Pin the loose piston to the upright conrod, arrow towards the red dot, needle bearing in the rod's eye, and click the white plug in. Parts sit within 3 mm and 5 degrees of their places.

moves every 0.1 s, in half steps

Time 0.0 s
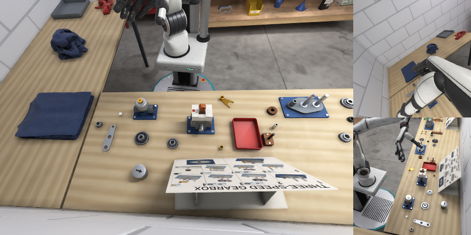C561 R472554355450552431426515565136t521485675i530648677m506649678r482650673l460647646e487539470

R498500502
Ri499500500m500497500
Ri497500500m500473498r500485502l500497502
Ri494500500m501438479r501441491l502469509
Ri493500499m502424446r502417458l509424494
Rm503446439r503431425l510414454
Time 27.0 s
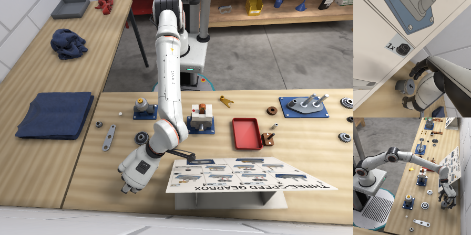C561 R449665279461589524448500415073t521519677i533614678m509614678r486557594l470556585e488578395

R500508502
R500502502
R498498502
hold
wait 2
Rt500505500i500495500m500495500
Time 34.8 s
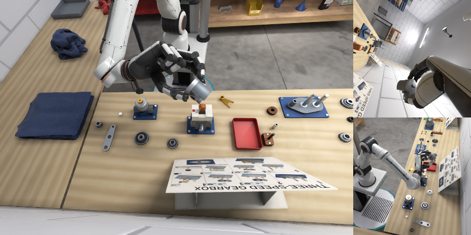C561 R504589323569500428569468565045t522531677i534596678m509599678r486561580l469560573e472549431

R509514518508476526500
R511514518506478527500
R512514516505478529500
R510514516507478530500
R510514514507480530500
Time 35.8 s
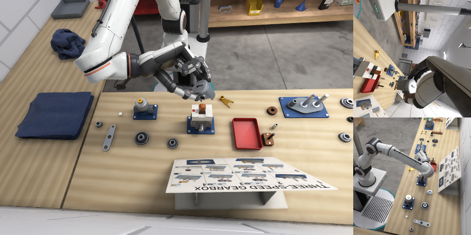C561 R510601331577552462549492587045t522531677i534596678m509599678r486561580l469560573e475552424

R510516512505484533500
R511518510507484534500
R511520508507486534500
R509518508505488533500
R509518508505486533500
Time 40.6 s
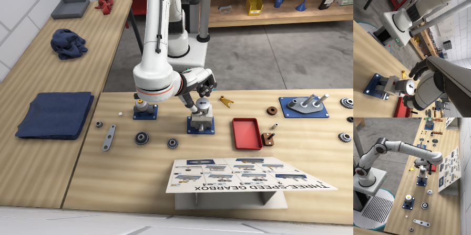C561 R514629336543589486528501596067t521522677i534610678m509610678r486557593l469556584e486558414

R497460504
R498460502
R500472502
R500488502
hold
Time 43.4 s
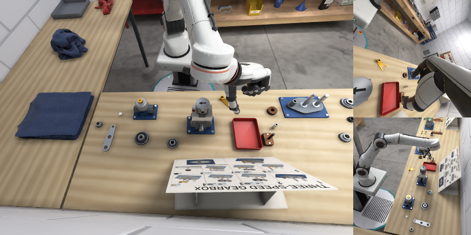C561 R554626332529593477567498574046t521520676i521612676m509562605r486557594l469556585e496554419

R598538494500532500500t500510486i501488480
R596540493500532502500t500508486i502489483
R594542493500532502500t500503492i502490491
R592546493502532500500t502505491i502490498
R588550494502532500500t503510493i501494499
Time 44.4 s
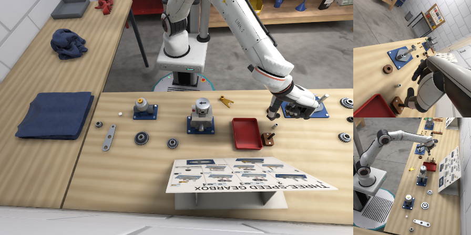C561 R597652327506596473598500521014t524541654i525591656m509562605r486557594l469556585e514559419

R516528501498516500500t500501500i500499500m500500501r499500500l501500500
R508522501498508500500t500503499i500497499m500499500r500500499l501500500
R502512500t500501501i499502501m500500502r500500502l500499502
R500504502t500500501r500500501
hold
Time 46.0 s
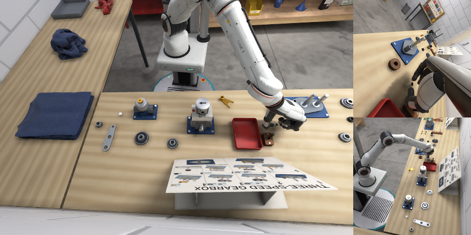C561 R599673326504596472599500516012t524543655i525591656m509562605r486557594l470555585e519565414

R498510502
hold
hold
hold
R497498506t500505500i500495500
R497498508
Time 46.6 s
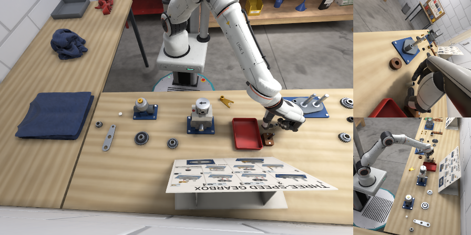C561 R599675326505596472599500516011t524544655i525590656m509562605r486557594l470555585e519565414

R497496506t500505500
Ri500495500
Rt500502500i501495500
Rt500502500i501495500
Rt500503500i501495500
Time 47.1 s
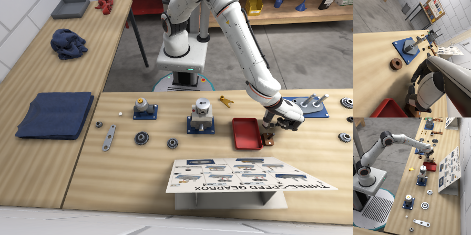C561 R599674327505596472599500516002t524549655i526583657m509562605r486557594l470555585e519565415

Rt500504500i500498500
Rt500501499i500498499r500500499l500501499
Rt501503497i501496497m500500497r500501496l501501497
Rt501506496i501493496m500499495r500500496l501501496
Ri501493496r500500496l501501496
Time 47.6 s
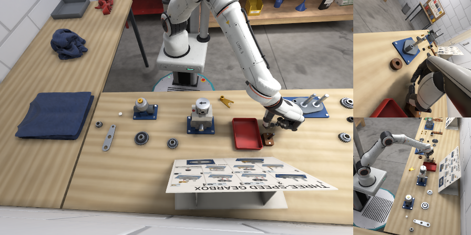C561 R599674327505596472599500516000t524551654i526580656m509562602r486557591l470556582e519565414

Rt501507498i501492497m500500495r500500496l501501496
Rt501508497m500500495r500500496
R500492502r500501496l500501497
R498472502498502498500t501509497i501492496m500500496r500501496l500501497
R494450501497504493500m500500496r500501496l500501497
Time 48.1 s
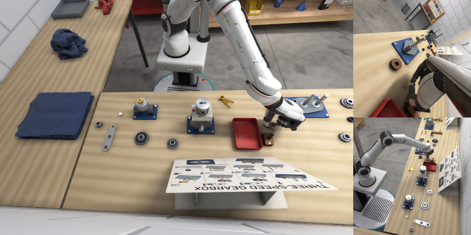C561 R599672327505596472599499515000t524551654i526580656m509561595r486558585l470558577e518564415

R492444501505512485500m500500496r500501496l500501497
R490454500514518478500m500501496l500501497
R488460496518520475500r499502498
R487460496519520473500
R486460498516520474500m500502499r499502498
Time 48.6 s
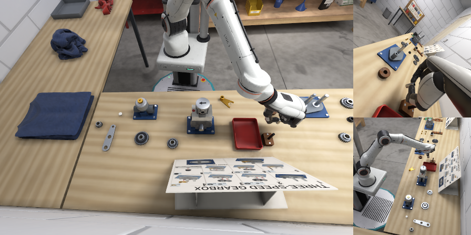C561 R598660326520596480598479498000t524551654i526580656m509562590r486560580l469559573e512559418

R486462498516520474500
R486464498519520473500
R482464497519522473500
R482464499516520474500
R482464499516520474500
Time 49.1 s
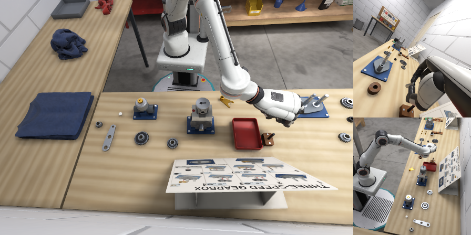C561 R595649326541591490587458474000t524551654i526580656m509564589r485561579l469559572e506555420

R482466501517520472500
R482466501515522472500
R482466501514522474500
R482468501516520474500
R480466501515520472500
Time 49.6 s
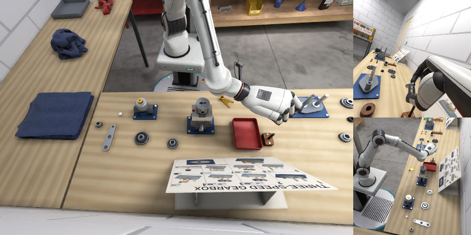C561 R591640326561579492566443451000t524551654i526580656m509564589r485561579l469559572e502552424

R477468502515522472500
R477468504514522474500
R477470504512522474500
R477470504512524474500
R475470506512522474500
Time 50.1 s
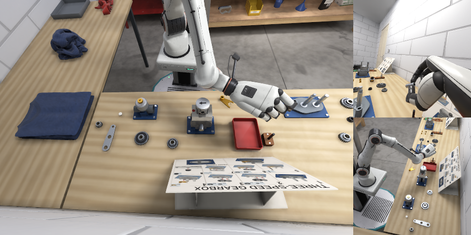C561 R586630326577562486538437432000t524551654i526580656m509564589r485561579l469559572e499548430

R474470508510522473500
R474472508510524473500
R474474508510524473500
R472476510510524473500
R472478512508524475500
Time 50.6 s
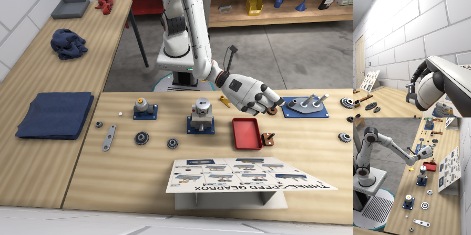C561 R579622326586543472504440420000t524551654i526580656m509564589r485561579l469559572e497545437

R471478514508526475500
R469480513508526475500
R469480515508526475500
R467484517508526475500
R465488519508528477500
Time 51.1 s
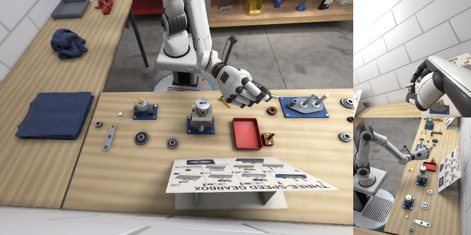C561 R570616329585525453470449419000t524551654i526580656m509564589r485561579l469559572e497542445

R465490519506528477500
R464492523506528477500
R462498524507530479500
R460502524507530481500
R459504526507530481500
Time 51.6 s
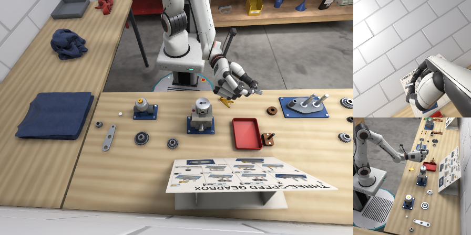C561 R558615333572513432439464429000t524551654i526580656m509564589r485561579l469559572e498541453

R459508526507532481500
R459512528509532483500
R461516528509532483500
R461518528509532483500
R463520528510534485500
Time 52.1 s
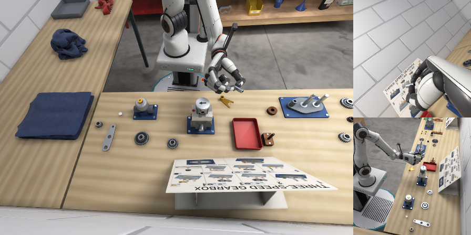C561 R544619340550510414416481449000t524551654i526580656m509564589r485561579l469559572e499540457

R463520526510534487500
R466522525510534487500
R470522521510532485500
R472522520510534485500
R473520518510534487500
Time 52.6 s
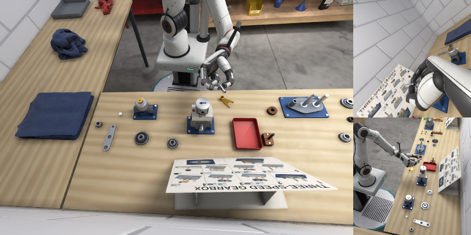C561 R533626346521515403402497478000t524551654i526580656m509564589r485561579l469559572e503541457

R475520516510532487500
R469526517510532489500
R461534518511530494500
R453540515512522502500
R450540508511514508500
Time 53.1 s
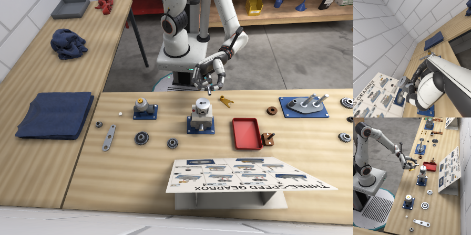C561 R521635351495525403400504506000t524551654i526580656m509564589r485561579l469559572e507542453

R462530498507510507500
R480518489504508503500
R492508489
hold
R498498500
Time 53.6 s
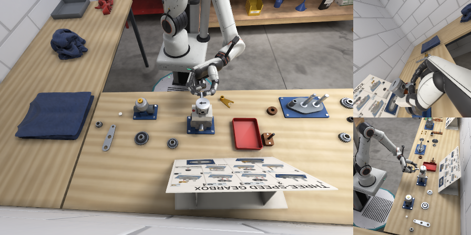C561 R516640350489528405401500511000t524551654i526580656m509564589r485561579l469559572e510544449

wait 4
R498500500
hold
hold
hold
R499496496
R499494492
R498494489
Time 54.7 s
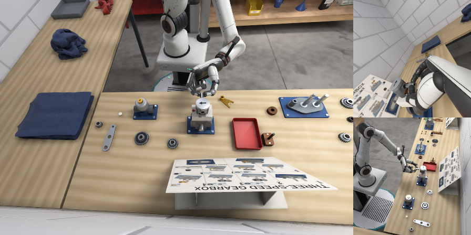C561 R516640348489528405401500511000t524551654i526580656m509564589r485561579l469559572e510544449

R498498489
R499500492
R499498494
R497496493
R497498493
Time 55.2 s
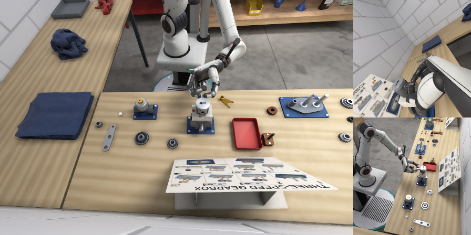C561 R516639346489528405401500511000t524551654i526580656m509564589r485561579l469559572e510544448

hold
hold
hold
R499498496
R497498491
R498500489
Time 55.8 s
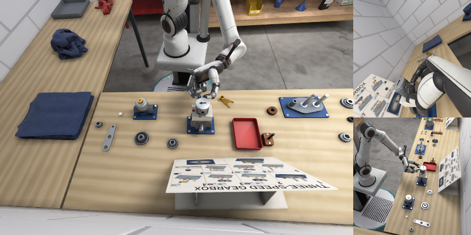C561 R516639344489528405401500511000t524551654i526580656m509564589r485561579l469559572e510545447

R497500491
R497498491
R497498493
R499498496
hold
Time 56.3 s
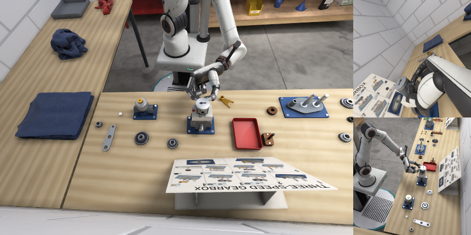C561 R515639342489528405401500511000t524551654i526580656m509564589r485561579l469559572e511545446

hold
hold
hold
Rt501504499i501495498
Rt499500500i500499500
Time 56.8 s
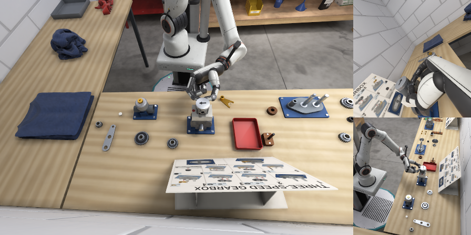C561 R515639342489528405401500511000t524551655i526580657m509564589r485561579l469559572e511545446

Rt500499500i500501500
R498500500t500499499i500502499
Rt501498499i500502499
Rt501497500i500503500
R498498502t500496500i499503500
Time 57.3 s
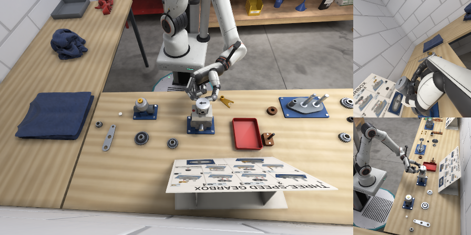C561 R515639342489528405401500511005t524547654i526584657m509564589r485561579l469559572e511545445

Rt500499500i499503500m500499505r500499502l501498503
Rm500499508r500499505l501497504
Rm500499508r501496507l501497508
R499498504m500499505r500498508l500499505
R498498512m500500503r500500505
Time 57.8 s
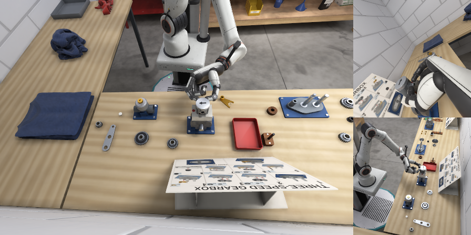C561 R515639342489528405401500511006t524547654i525586657m509562598r486557588l469556580e511545446

R501498518m500500503r500500506l501500502
R502500525m500500503r500500503l501500502
R506500523m500500503r500500503l501500502
R514500512m499500503r500500502l500500503
R516502503m499500503
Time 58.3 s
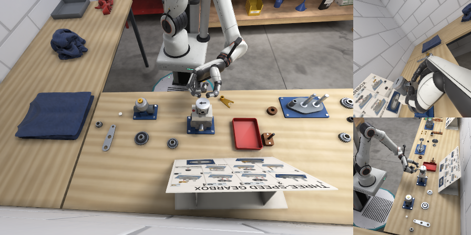C561 R518640347489528405401500511006t524547654i525586657m509562603r486557594l469556583e511545448

R515504494m500500503
R508502489
R502498486
R497498483
R498498477
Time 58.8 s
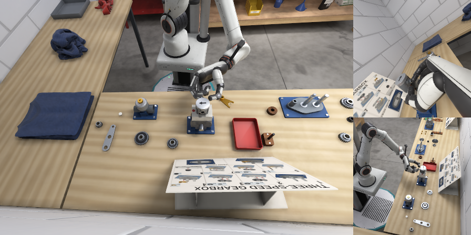C561 R520640343489528405401500511006t524547654i525587657m509562605r486557594l469556584e513546445

R497500479
R498500488
R498498498
R499496506
R500498514
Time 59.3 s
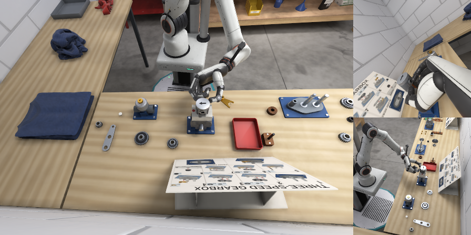C561 R520640341489528405401500511006t524547654i525587657m509562605r486557594l469556584e513546444

R498498522
R498500524
R498500522
R500500514
R499498506
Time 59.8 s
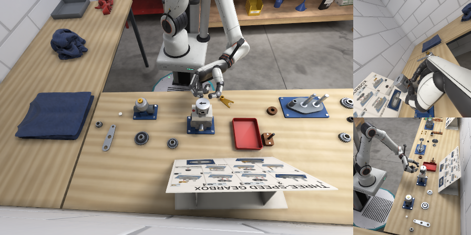C561 R520640346489528405401500511006t524547654i525587657m509562605r486557594l469556584e513545447

hold
hold
R490490511506498501500t500497501i500503500
R478482521512496502500t500493501i499506500
R459478518522494502500t500494500
R440478508530492503500
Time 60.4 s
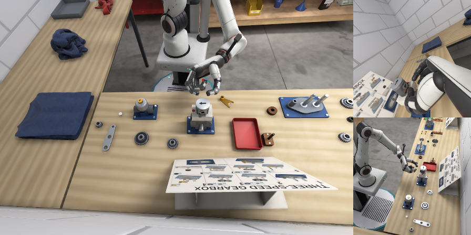C561 R515638349492537408400498508014t524541655i524592657m509562605r486557594l469556584e504542454

R419478499534490503500
R404480494534490503500
R396484491532490503500
R394486489530492503500
R392490489528494504500
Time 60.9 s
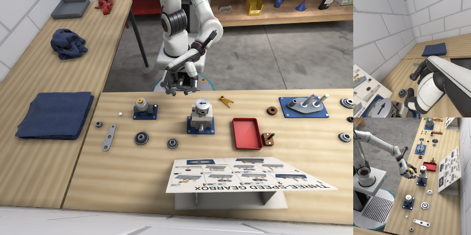C561 R490635348499563423400495497016t524540654i524593657m509562605r486557594l469556584e484539475

R390492490528494504500
R391496495526494504500
R393498497526496504500
R393502499526496504500
R392504501526496504500
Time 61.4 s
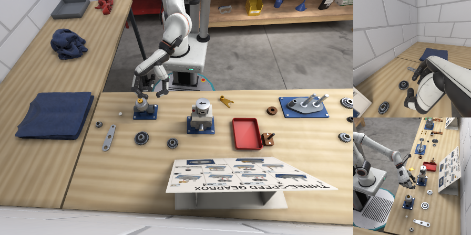C561 R462635347503581441401494487016t524540654i524593657m509562605r486557594l469556584e486540484

R390508504525496506500
R393514509525494506500
R396518514528494504500
R398522516528496504500
R400530518529494507500
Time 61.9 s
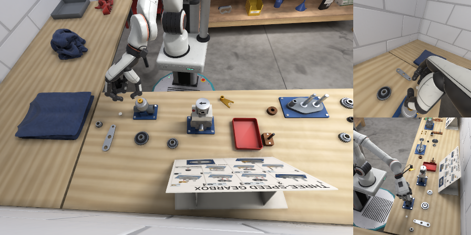C561 R433640351503593464403495478016t524540654i524593657m509562605r486557594l469556584e489539475

R406538519531492507500
R418546517534492505500
R431554515534494505500
R450556510530494505500
R468554507523494506500
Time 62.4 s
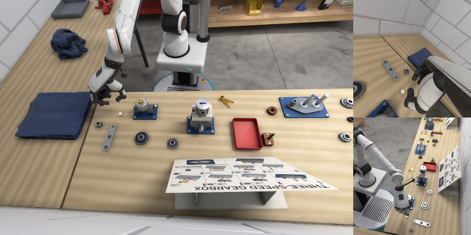C561 R413653357502600493405500469016t524540654i524593657m509562605r486557594l469556584e481540457

R483544505513498504500
R493530503506500503500
R500516502
R500508500
R500502500
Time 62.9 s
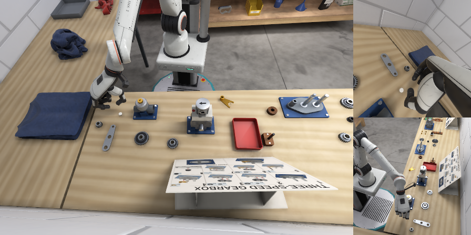C561 R410660358500600500405500467016t524540654i524593657m509562605r486557594l469556584e478541451

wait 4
R502498502
hold
hold
hold
R502518500
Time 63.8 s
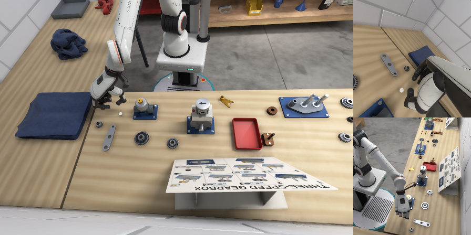C561 R410660358500600500405500468016t524540654i524593657m509562605r486557594l469556584e479541451

R502540500
R502556502
R504560501
R504556503
R502544502
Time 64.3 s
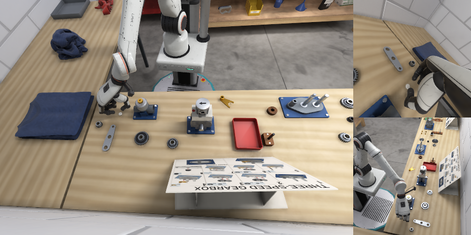C561 R411675358500600501405500467016t524540654i524593657m509562605r486557594l469556584e475543443

R502528500
R502520502
R500516502
R500514502
hold
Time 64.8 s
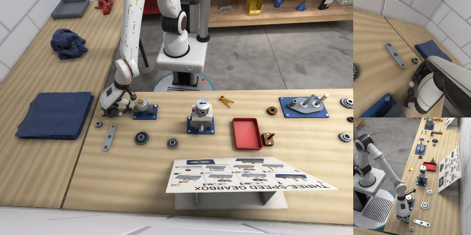C561 R411680357500600500405500468015t524540654i524592656m509562605r486557594l469556584e473545440

Ri500501501
hold
hold
R500496500
R498488500i499502501
R498486500
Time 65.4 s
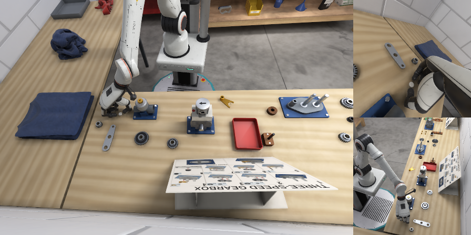C561 R410680357500600500405500468016t524540654i524593657m509562605r486557594l469556584e473545440

Ri499500500
Ri500499500
hold
R500498502
hold
Rt500502500i500497500
Rt500504500i500495500
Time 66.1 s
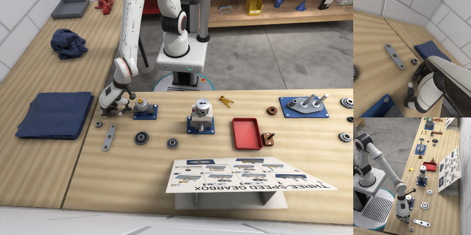C561 R410679357500600500405500468014t524541654i524592657m509562605r486557594l469556584e474544441

R500496502t500504500i501495500
Rt500503500i501494500
Rt500502500i501494500
Rt500502500i500494500
Rt500503500i500494500
